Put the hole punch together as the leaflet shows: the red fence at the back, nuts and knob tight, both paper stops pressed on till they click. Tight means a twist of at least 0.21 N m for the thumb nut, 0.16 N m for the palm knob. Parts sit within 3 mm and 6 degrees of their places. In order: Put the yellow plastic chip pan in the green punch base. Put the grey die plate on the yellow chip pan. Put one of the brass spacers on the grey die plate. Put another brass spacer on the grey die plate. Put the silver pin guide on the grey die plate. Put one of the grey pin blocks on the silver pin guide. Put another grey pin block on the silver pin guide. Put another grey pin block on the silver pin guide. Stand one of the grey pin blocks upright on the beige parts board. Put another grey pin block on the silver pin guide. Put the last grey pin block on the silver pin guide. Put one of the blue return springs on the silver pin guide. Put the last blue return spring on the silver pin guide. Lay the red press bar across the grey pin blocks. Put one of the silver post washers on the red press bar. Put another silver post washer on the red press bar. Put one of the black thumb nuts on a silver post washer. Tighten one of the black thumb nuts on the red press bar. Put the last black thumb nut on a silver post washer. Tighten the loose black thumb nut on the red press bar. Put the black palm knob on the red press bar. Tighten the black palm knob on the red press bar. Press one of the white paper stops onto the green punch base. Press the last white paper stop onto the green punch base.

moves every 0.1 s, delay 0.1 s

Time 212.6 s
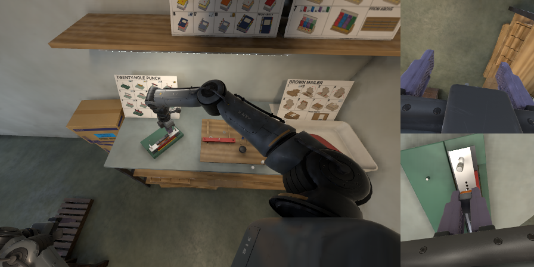C557 R452681370500600500569500428015e512583338 L366670239500600500501500600094e440637193

hold
hold
hold
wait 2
R499499501
hold
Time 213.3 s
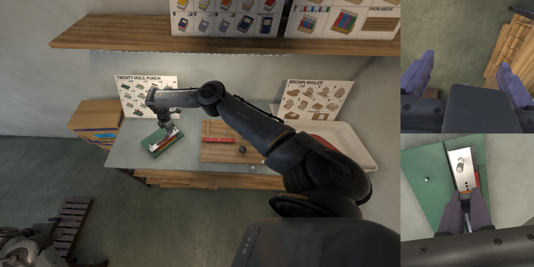C557 R452681370500600500569500428015e512583338 L366670239500600500501500600094e440637193

R500500500
hold
hold
R500501500
R500503500499500501500
R500505500
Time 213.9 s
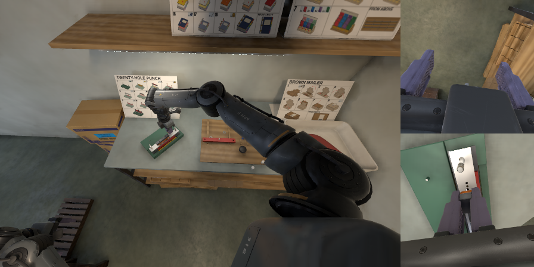C557 R452682370500600500569500428015e512583338 L366670239500600500501500600094e440637193

R500505500
R500505500
R500505500499500501500
R500505500
R500505501
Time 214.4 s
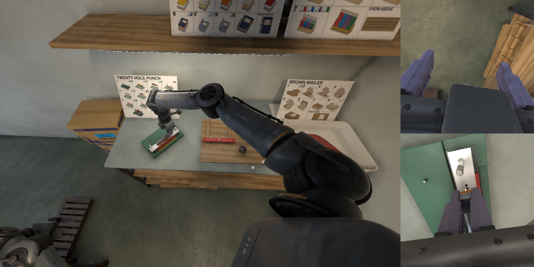C557 R452685370499600499569500428015e512585338 L366670239500600500501500600094e440637193

R500505500
R500505499
R499505499
R499505500
R499505500
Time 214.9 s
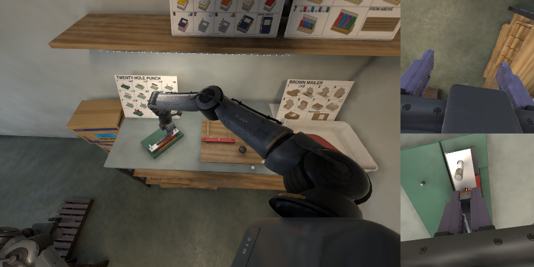C557 R452688370499600499569500428015e511587336 L366670239500600500501500600094e440637193

R500505500
R500505500
R500505500
R500503500
hold
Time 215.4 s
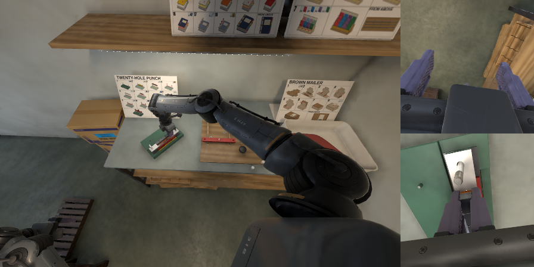C557 R452690370499600499569500428015e510589335 L366670239500600500501500600094e440637193

R500500500
hold
hold
R500500500500500500515
R500500500500500500511
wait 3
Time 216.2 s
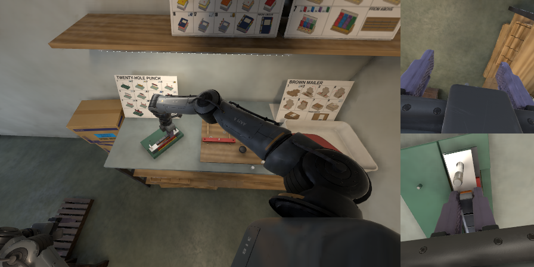C557 R452691370499600499569500428026e510589335 L366670239500600500501500600094e440637193

hold
R500494500
R500482500
R502468501
R506458501
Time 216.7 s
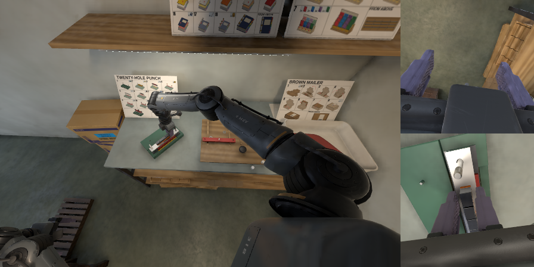C557 R453683370499600499569500428026e513584339 L366670239500600500501500600094e440637193

R522464500
R545482499e555479529
R563496498e566489529
R567501497e569494521
R565502497
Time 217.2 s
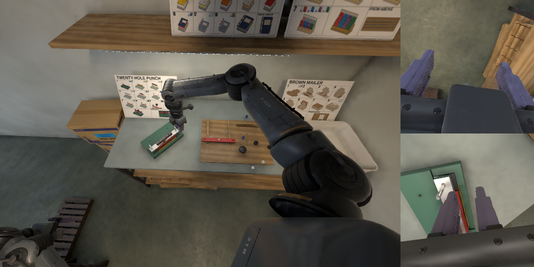C557 R477673369498600499569500428026e543575352 L366670239500600500501500600094e440637193

R564504497
R565506497500500499500
R566506498
R565506498
R565506498
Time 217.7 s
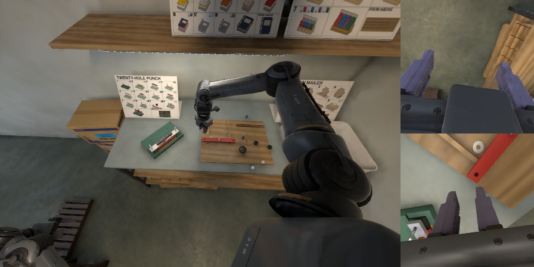C557 R513676368499600500569500428026e578575352 L366671239500600500501500600094e440637193

R565506497
R565506497
R565506498
R565506498
R565506498e546500468
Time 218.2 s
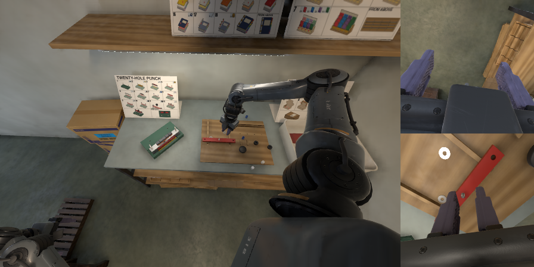C557 R549679366499600499569500428026e608574339 L366671239500600500501500600094e440637193

R564506498e543500466
R564506498e539498465
R565506498501500499500e533495466
R565506498e529496466
R564505498e525496468
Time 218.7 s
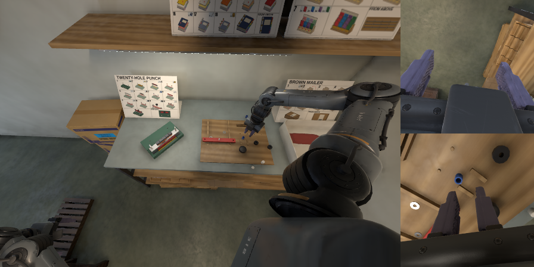C557 R585683364500600500570500428026e628573320 L366670239500600500501500600094e440637193

R559505498e519494473
R551504499e512494480
R538503499e508496486
R525502500e505499491
R515502499
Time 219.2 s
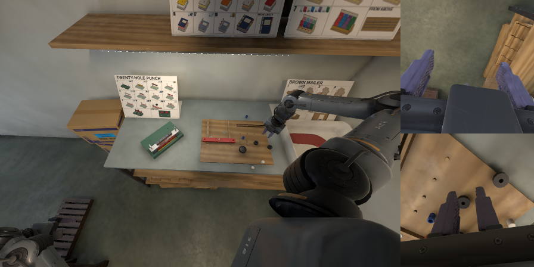C557 R609684364500600500569500428026e635571310 L366670239500600500501500600094e440637193

R506501500
hold
hold
hold
B504502500
B514507500
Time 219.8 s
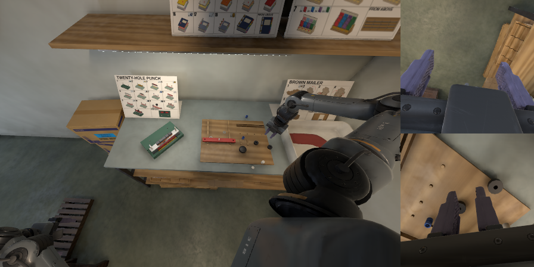C557 R611685364500600500569500428026e634571310 L366670239500600500501500600094e439637193

B527514500
B539520500
B547523500
B549524500
B545522500
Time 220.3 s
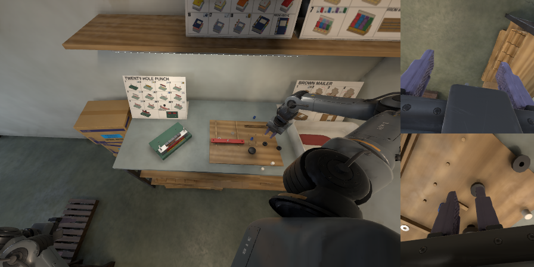C557 R611685364500600500569500428026e632571310 L366670239500600500501500600094e437637193

B535518500
B523512500
B509505500
hold
hold
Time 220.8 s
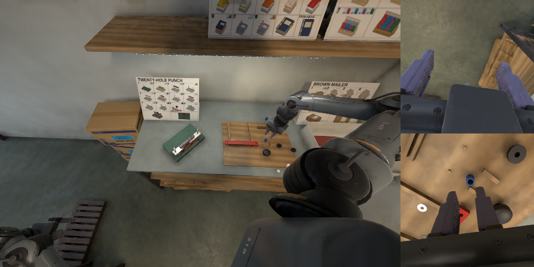C557 R610685364500600500569500428026e635571309 L365670239500600500501500600094e440637193

hold
hold
hold
hold
R500508499
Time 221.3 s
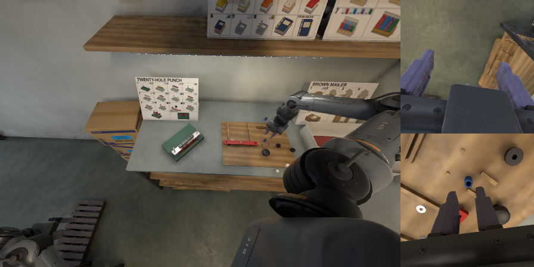C557 R611685364500600500569500428026e635571309 L366670239500600500501500600094e440637193

R500517499
R500523499
R500526499
R499524500
R500520500e494509509
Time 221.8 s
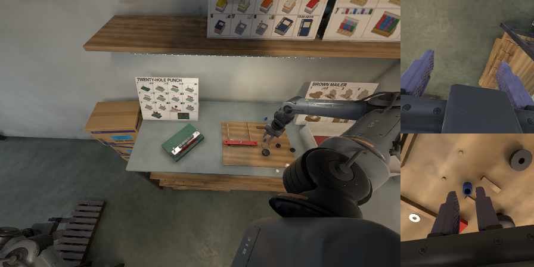C557 R611696363500600500569500428026e632574315 L366670239500600500501500600094e440637193

R500514500e496506505
R500509500e497504504
R500505500e499503501
Re500502500
hold
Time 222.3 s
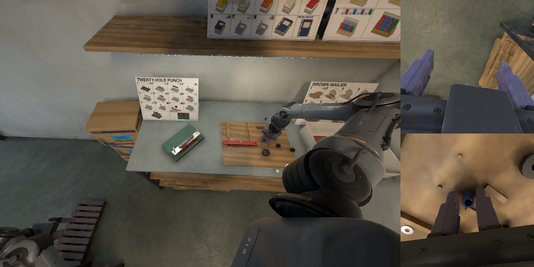C557 R611702363500600500569500428026e630576317 L366671239500600500501500600094e440637193

R500499500500500500474
hold
hold
hold
hold
hold
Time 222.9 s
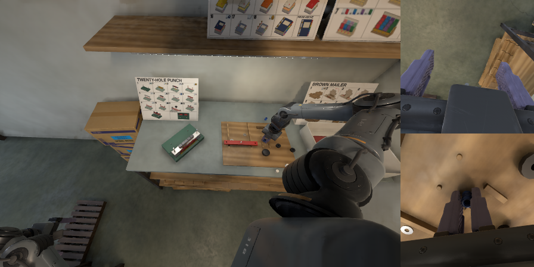C557 R611701363500600500569500428015e630576317 L366671239500600500501500600094e440637193

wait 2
R500489500
R499477500
R492467498
R479463496
R461473494e501496498
